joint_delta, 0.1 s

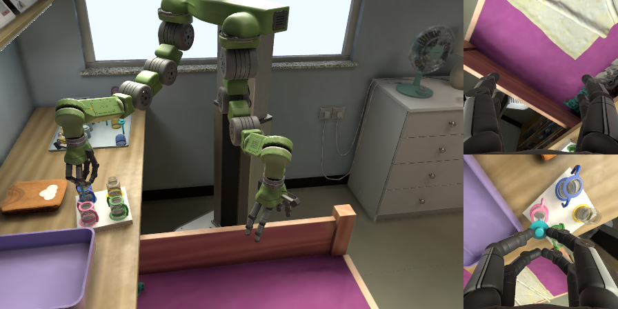R joints -25 48 16 44 127 138 -60, 618 58 206, 0 -1 -100, -85 -53 1, 17, tips 18 -17 146, 18 16 146, -18 7 142, -18 -6 143. L joints 65 -18 82 51 116 153 -122, 253 570 193, 0 0 -100, 99 13 0, 126, tips 18 74 147, 18 -74 147, -18 -74 147, -18 74 147. Torso joints 727. Base. Camera 889 1141 977, -54 -64 -54, -78 63 3

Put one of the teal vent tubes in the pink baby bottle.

R499501490505514482514485t500509497i500487495m500497499r500503499 L500500500499500500500500 B500500500
